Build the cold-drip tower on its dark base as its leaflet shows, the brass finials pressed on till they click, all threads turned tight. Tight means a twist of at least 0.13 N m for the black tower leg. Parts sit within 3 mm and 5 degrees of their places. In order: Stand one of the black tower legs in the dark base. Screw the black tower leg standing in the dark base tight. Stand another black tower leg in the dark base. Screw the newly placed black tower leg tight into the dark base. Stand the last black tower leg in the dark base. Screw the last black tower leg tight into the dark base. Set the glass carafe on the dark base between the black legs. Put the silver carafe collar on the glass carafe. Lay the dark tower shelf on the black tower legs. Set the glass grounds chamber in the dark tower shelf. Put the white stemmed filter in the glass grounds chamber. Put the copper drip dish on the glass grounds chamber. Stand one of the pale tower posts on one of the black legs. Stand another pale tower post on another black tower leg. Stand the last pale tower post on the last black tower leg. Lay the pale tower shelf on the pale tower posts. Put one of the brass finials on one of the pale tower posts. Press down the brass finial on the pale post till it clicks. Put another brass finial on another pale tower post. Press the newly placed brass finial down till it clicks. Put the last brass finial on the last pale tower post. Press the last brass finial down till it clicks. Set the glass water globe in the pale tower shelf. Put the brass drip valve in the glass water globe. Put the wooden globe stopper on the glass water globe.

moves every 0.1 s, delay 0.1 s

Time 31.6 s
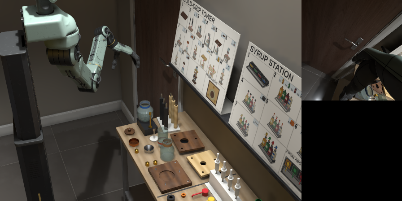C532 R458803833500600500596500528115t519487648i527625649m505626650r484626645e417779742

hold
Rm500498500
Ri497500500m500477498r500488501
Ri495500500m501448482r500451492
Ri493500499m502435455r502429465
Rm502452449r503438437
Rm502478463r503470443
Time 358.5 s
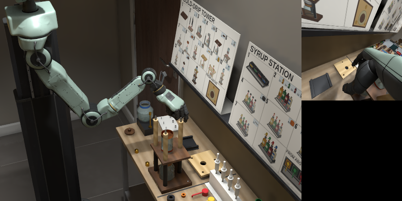C532 R530812712514597518579500439048t520510649i519602650m508553589r487549580e424802702

R500518500e501519500
R500518500e501519500
R500519500e501520500
R499516500e502520500
R499510500e503515500
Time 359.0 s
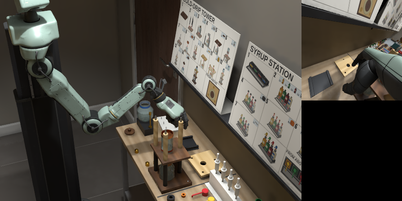C532 R530823712514597518579500439048t520510649i519602650m508553589r487549580e424812702

R500504500
hold
hold
hold
hold
R507504499500503500500
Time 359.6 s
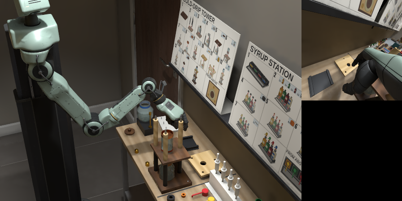C532 R530824712514597518579500439048t520510649i519602650m508553589r487549580e425816702

R515509497500506500500
R524515494500510500500
R531522492500513500500
R533527489500515500500
R532530486500516500500
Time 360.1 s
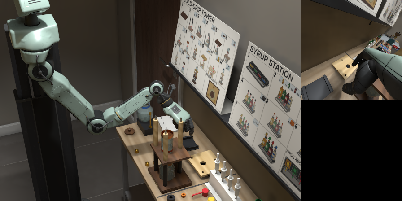C532 R540831710516598516570501428048t520510649i519602650m508553589r487549580e431812703

R527533484500517499500
R522535483500516498500
R515532485500513498500
R508527488500510498500
R503520493500507498500
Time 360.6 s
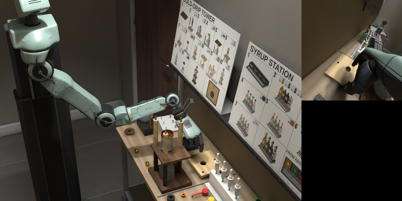C532 R554849702520597511546501411048t520510649i519602650m508553589r487549580e441805704

R501513497
R500506499500501499500
R500502499
hold
hold
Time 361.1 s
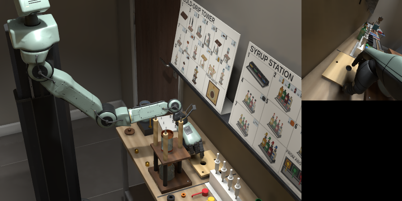C532 R555855700522597510540500408048t520510649i519602650m508553589r487549580e442804704

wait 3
R501508500
R502517501
R504521501
R504520502
R503517502
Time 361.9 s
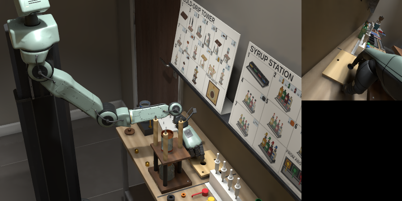C532 R556862700522597510540500408048t520510649i519602650m508553589r487549580e443803704

R502514501
R501507500
hold
hold
R500500500
